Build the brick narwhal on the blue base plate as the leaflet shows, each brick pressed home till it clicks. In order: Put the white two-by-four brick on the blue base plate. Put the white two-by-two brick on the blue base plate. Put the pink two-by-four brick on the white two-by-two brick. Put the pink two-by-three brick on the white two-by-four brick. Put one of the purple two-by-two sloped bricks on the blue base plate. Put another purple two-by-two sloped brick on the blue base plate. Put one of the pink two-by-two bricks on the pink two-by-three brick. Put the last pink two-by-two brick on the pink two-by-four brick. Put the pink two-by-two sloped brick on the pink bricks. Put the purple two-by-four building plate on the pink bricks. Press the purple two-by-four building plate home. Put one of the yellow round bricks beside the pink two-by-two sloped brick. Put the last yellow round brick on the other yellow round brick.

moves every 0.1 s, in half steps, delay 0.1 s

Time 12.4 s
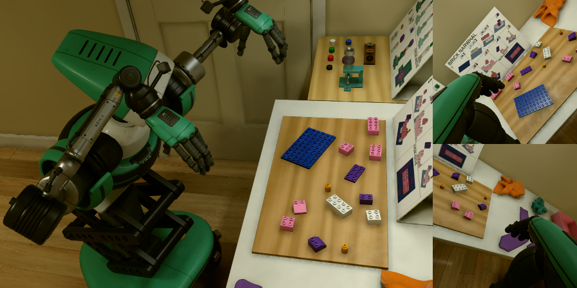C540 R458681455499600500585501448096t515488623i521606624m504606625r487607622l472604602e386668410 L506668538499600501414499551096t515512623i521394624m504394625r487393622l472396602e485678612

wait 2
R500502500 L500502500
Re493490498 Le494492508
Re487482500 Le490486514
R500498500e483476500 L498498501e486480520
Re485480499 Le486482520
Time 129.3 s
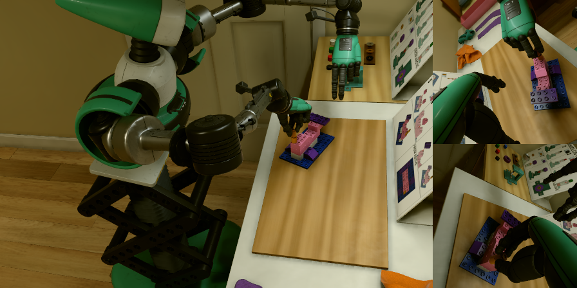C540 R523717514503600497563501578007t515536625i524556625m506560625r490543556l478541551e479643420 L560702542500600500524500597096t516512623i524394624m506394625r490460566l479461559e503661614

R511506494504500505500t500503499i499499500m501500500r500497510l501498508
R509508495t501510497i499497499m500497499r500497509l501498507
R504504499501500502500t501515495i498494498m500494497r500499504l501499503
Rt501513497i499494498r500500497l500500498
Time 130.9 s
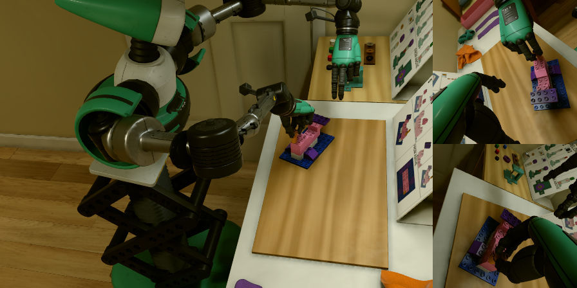C540 R525719513500600499563500578006t515537624i524556625m506560625r490542556l478542551e480645420 L560702542500600500524500597096t516512623i524394624m506394625r490460566l479461559e503661614

hold
hold
hold
hold
hold
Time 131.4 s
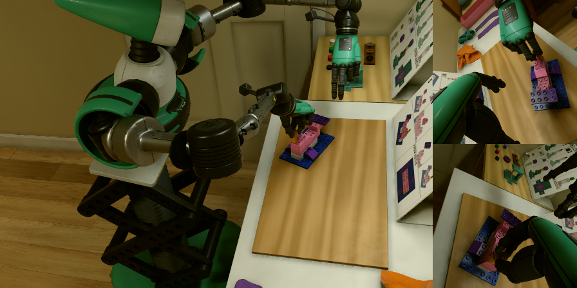C540 R525719513500600499563500578006t515537624i524556625m506560625r490542556l478542551e479645420 L560702543500600500524500597096t516512623i524394624m506394625r490460566l479461559e503661614

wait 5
R502504499
R502500499t501511497i499495499m500494498r500501500
R502500499t500504499i499498499m500498499
Rt500499500i500501500m500501500r500499500
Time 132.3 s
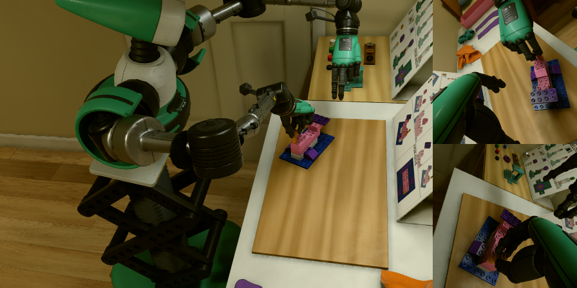C540 R525719513500600499563501578007t515537624i524556625m506560625r490543556l478542551e479645420 L560702542500600500524500597096t516512623i524394624m506394625r490460566l479461559e503661614

Rt500499500r500499500
Rt500499500i500502500m500502500
R500500500t500498500i500503500m500502500
Rt500494500i500507500m500505500r500500501l500499501
Rt500494500i500507500r500498503
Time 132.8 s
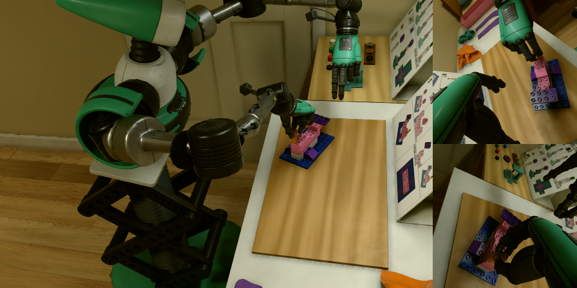C540 R525719513500600499563501578013t515534624i524559625m506563625r490542556l478542551e479645420 L560702543500600500524500597096t516512623i524394624m506394625r490460566l479461559e503661614

Rm500501500r500499506l500498503
Rl501498506
Rm501499500r500500503l500499504
R499496498i499500500r500500502l500500503e498492501
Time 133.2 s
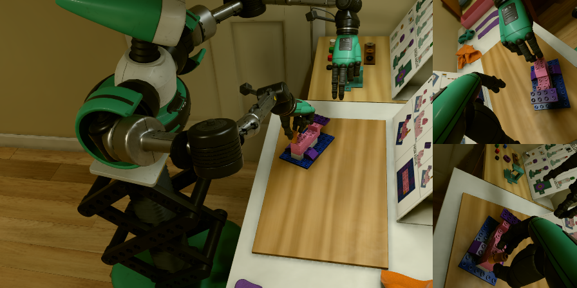C540 R525719513500600499563501578022t515528624i524565625m506565625r490540562l478540555e479645420 L560702543500600500524500597096t516512623i524394624m506394625r490460566l479461559e503661614

R499494498t500504500i499499500m500498500r500500504l501499503
R498494501t500505500i500497500m500495500
Rt500505500
Rt500505500i500497500m500495500
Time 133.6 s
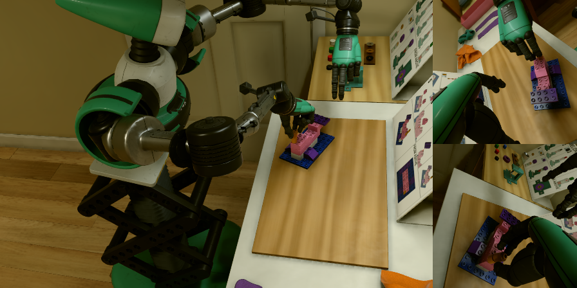C540 R525718513500600499563501578016t515532624i524564625m506562625r490540566l479539560e479644420 L560702543500600500524500597096t516512623i524394624m506394625r490460566l479461559e503661614

Rt500504500i500496500m500495500
Rt500500499m500500499
Rt500499499i500496500m500501499
Ri500496501
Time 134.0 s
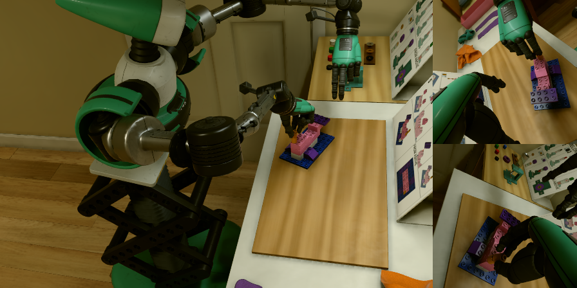C540 R525718513500600499563501578012t515533624i524560625m506561625r490540566l479539560e479644420 L560702542500600500524500597096t516512623i524394624m506394625r490460566l479461559e503661614

Ri500496500
Rt500499500i500495500
Rt500502500i499498499m500499500
Rt501507498i499497498m500497499r500500498l500501498
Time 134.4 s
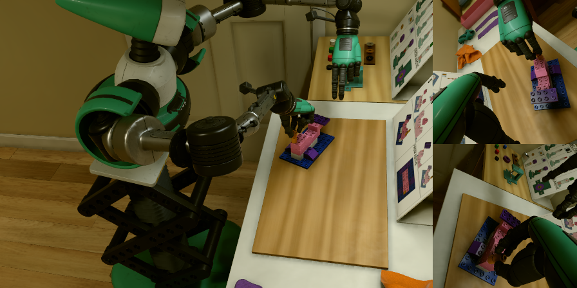C540 R525718513500600499563501578011t515532624i524556626m506561625r490540566l479539560e479644420 L560702543500600500524500597096t516512623i524394624m506394625r490460566l479461559e503661614

Rr500500497l501500497
Ri499497499l501500497
Rt500506499i499496499m500497499r500500497l501500497
Rt500507498m500496498r500500497
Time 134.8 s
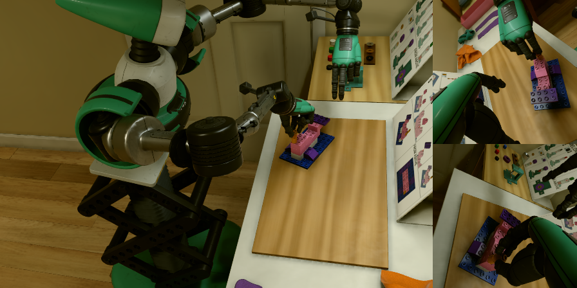C540 R525718513500600499563501578009t515535623i524556625m506560625r490540563l479539557e479644420 L560702542500600500524500597096t516512623i524394624m506394625r490460566l479461559e503661614

Rr500500497l500500498
Rt501508498i499495499m499495499r500500497l500500498
Rl500500498
Rr500501497l500501498
